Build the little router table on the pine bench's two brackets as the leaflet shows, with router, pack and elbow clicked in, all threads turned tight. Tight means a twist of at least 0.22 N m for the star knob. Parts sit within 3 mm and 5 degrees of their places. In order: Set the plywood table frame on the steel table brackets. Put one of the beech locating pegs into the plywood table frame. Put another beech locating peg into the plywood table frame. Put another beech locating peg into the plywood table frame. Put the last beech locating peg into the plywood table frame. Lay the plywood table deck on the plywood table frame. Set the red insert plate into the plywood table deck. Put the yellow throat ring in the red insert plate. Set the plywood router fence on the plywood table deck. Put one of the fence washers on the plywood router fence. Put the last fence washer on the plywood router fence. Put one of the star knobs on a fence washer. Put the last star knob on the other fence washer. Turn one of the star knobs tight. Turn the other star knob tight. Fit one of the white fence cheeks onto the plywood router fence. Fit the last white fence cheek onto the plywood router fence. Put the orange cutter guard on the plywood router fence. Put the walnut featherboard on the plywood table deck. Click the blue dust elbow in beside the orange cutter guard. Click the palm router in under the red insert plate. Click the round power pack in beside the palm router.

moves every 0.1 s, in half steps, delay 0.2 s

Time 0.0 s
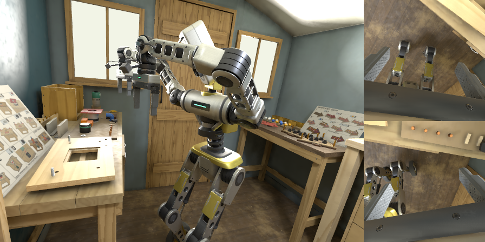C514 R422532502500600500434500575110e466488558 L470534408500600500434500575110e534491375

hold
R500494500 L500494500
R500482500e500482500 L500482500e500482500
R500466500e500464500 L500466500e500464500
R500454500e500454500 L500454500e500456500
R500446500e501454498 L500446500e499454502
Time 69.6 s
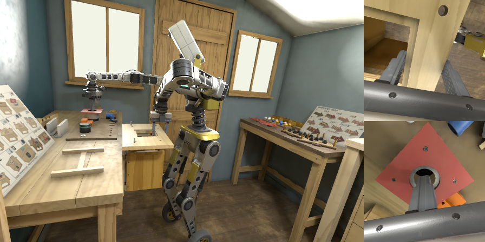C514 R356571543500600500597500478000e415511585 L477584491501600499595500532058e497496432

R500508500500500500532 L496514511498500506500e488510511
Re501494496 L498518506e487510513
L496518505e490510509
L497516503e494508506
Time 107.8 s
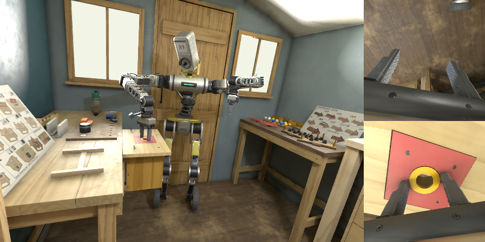C514 R457592490500600500425500566062e413515543 L579552533495600500528501596080e638495579

L475494498
R498498499 L492498499
R498478499496504505500e498482499
R497454497490510511500e497468503
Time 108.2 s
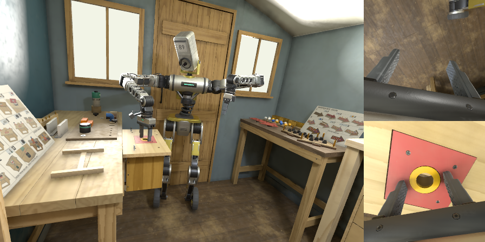C514 R457592490500600500425500566062e413515543 L575551533490600501533502595080e637494576

R494436492480518523500e502454501
R489428490471526535536e513452494
R489424488468530538500
R490430492471528536500
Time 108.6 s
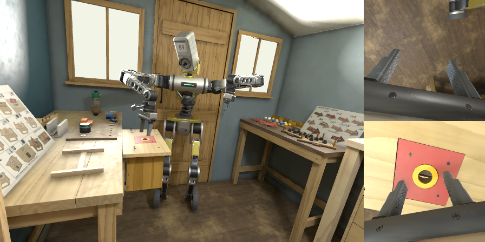C514 R455580489483598487434498575077e414506543 L575551533490599501532502595080e637494577

R492448497477524530500
R495466502482518521500
R499484504490510511500
R499496502
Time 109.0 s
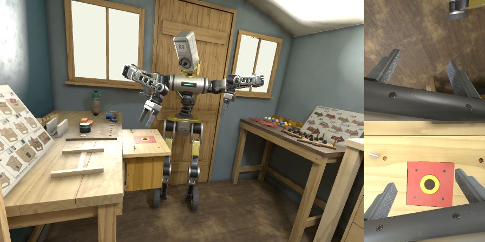C514 R454568488459588475449500586098e419500540 L575551533490599501532502595080e637494576

hold
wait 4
R502502501
hold
hold
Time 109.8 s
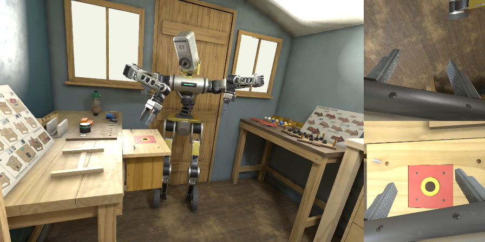C514 R454567488457587474450501587098e419500540 L575551533490599501532502595080e637494576

hold
B500500497
B499500488
B497500475
R497500501 L498500499500502500500 B496500461
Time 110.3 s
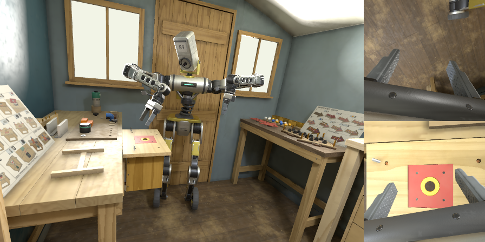C514 R453568489457587475451501587098e418500541 L574551532490599501533502594080e636494575

R495500502500502500500 B494500450
L498500499 B493500440
B492501433
B492501428
